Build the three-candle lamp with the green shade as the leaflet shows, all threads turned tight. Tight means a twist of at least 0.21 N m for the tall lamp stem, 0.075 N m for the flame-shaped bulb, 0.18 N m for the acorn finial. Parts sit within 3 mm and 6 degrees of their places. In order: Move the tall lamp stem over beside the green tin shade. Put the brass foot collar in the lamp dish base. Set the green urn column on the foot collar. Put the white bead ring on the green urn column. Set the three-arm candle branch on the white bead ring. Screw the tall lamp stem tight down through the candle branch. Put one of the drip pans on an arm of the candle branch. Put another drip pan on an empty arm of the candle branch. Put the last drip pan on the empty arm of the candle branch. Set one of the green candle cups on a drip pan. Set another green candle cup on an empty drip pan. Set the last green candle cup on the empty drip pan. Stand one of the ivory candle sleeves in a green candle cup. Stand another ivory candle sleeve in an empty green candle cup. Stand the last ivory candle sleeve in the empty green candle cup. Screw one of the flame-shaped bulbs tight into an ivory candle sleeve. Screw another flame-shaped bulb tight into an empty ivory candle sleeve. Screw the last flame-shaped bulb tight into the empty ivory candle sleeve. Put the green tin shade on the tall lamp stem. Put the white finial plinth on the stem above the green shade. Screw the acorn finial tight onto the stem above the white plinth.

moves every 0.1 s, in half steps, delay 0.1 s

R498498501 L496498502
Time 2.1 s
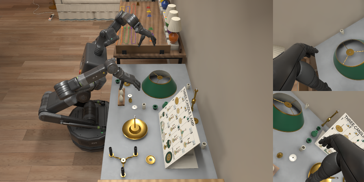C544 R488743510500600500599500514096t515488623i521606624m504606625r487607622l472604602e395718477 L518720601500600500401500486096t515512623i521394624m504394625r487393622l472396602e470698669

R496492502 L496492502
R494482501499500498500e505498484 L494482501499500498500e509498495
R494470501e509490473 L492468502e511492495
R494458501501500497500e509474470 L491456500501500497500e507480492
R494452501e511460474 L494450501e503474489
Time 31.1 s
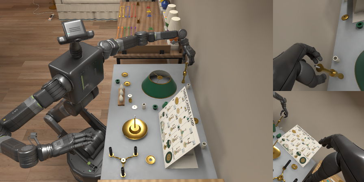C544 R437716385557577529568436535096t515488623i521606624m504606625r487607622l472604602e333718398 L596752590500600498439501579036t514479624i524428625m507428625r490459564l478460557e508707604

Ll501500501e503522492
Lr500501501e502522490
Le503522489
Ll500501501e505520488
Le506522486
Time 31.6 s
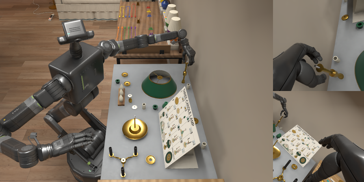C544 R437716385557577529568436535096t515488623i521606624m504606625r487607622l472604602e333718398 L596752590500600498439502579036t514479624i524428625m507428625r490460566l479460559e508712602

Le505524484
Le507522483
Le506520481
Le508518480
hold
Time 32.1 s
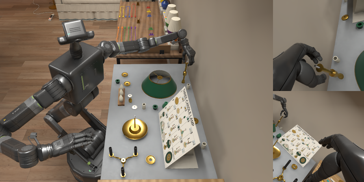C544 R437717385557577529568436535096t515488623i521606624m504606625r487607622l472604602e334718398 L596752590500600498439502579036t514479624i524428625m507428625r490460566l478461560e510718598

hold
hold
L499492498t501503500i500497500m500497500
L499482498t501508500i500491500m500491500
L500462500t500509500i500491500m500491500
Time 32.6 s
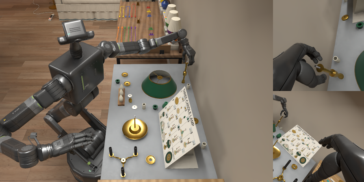C544 R437716385557577529568436535096t515488623i521606624m504606625r487607622l472604602e334718398 L596751590500600498439501579039t515480624i524426625m507426625r490460566l478461560e511719596

L500444500
L497438499i500497500
L491446500498496501500
L472466503496492505500
L454486506495488507500
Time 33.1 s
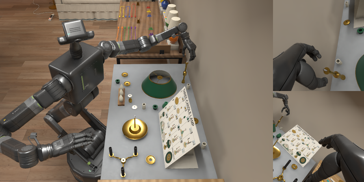C544 R437717385557577529568436535096t515488623i521606624m504606625r487607622l472604602e334718398 L594738590500600497437502578055t515488624i524418625m507418625r490460566l478461560e512715597

L438506507492484511500e448542547
L430514509490482512500e438548545
L429520507489482510500
L427534506489482510500
L423554508489480513500
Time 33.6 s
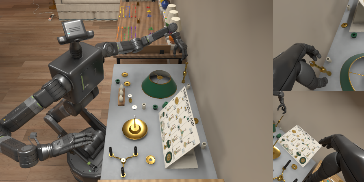C544 R437716385557577529568436535096t515488623i521606624m504606625r487607622l472604602e334718398 L577740591493599489426502567055t515488624i524418625m507418625r490460566l478461560e498725608

L421564512489480513500
L425568512489480510500
L436564511491484509500
L460544505495490507500
L482524500497496504500
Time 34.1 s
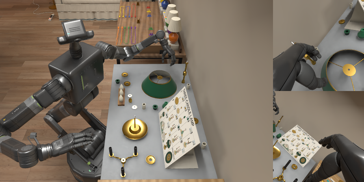C544 R437716385557577529568436535096t515488623i521606624m504606625r487607622l472604602e334718398 L558756594488597478416502554055t515488624i524418625m507418625r490460566l478461560e479745609

hold
hold
L502500499501500502500
hold
hold
B500500493
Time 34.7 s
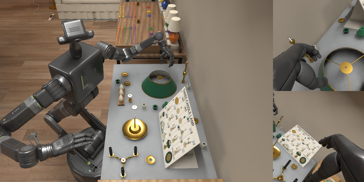C544 R437716385557577529568436535096t515488623i521606624m504606625r487607622l472604602e334718398 L556758594487597477415501553055t515488624i524418625m507418625r490460566l478461560e477747608

B500501478
B501502460
B501503447
B501503442
B501503446
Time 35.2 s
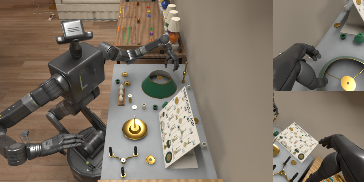C544 R425717383560577523571436528096t515488623i521606624m504606625r487607622l472604602e323718408 L566758578485597479421501562055t515488624i524418625m507418625r490460566l478461560e488747601

B501503457
B500502476
hold
hold
hold
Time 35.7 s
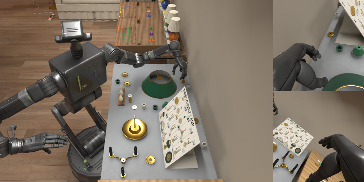C544 R410716384562577515574436518096t515488623i521606624m504606625r487607622l472604602e312718421 L575758559482597481430501571056t515488624i524418625m507418625r490460566l478461560e501747591

hold
hold
hold
L504502494
L510506484499496503500
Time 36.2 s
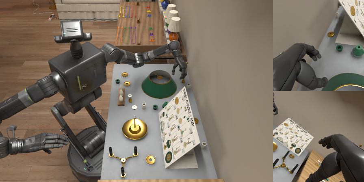C544 R410716383562577515574436518096t515488623i521606624m504606625r487607622l472604602e312718421 L575758559482597481430501571056t515488624i524418625m507418625r490460566l478461560e501747592

L522520459496490505500
L534532435491484509500
L545546414488480511500
L553552398486476512500
L558556389485474510500
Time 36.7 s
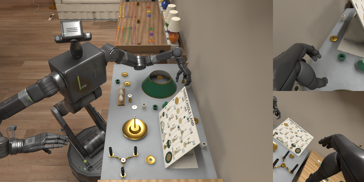C544 R410717383562577515574436518096t515488623i521606624m504606625r487607622l472604602e312718421 L582766544478593472422500562056t515488624i524418625m507418625r490460566l478461560e504749586

L558556389485472510500
L550550405486476507500
L541540423488480506500
L526526450493486504500
L513514473496492502500
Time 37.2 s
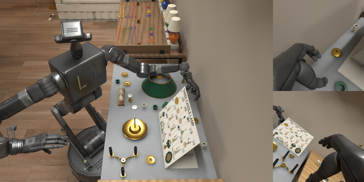C544 R410717383562577515575436518096t515488623i521606624m504606625r487607622l472604602e312718421 L595778519477587457411499545056t515488624i524418625m507418625r490460566l478461560e511754569

L504504491
hold
hold
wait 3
L503500501
hold
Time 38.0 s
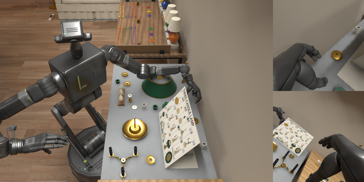C544 R410717383562577515574436518096t515488623i521606624m504606625r487607622l472604602e312718421 L596779517478587455410500543056t515488624i524418625m507418625r490460566l478461560e512754566

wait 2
Lt500501500i499499500
Lt500506501i498493501m499510497
Lt500514501i495485501m498530480
Lt500519499i494483499m499535461
Lt501517498i494485497m501525459
Lm501509471
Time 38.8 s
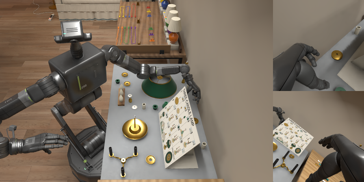C544 R410717383562577515574436518096t515488623i521606624m504606625r487607622l472604602e312718421 L596779517478587455410500543060t515498625i520406627m505440613r490460566l478461560e512754566

Lm501501488
Lm500500494
hold
L501502497t499495501i499505501
L502510495t499490501i499511501
